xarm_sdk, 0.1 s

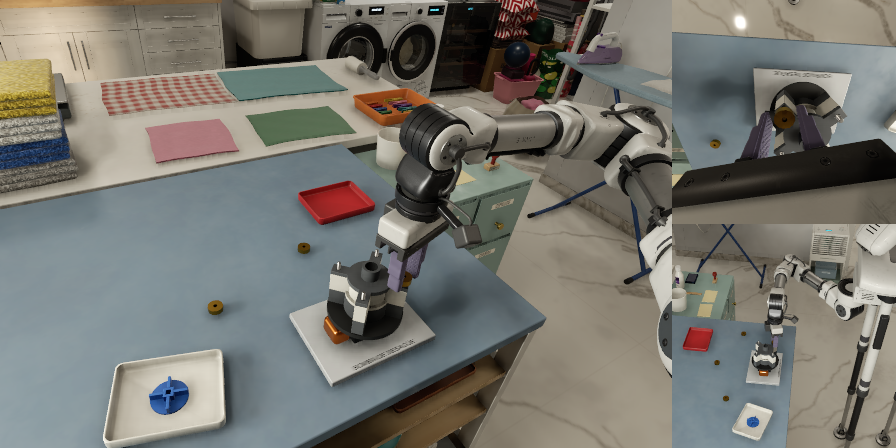R 552 144 142, -1 0 -100, -33 94 0, 33. Base. Camera 189 476 582, 70 -40 -60, -45 -89 7
arm.set_servo_cartesian([551.7, 143.9, 142.1, -180.0, -0.4, -160.8])
arm.set_gripper_position(255)
base.move(0.0, 0.0, 0.0)

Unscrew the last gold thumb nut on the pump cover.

arm.set_servo_cartesian([551.8, 143.8, 142.3, -180.0, -0.4, -190.8])
base.move(-0.1, 0.1, 0.0)
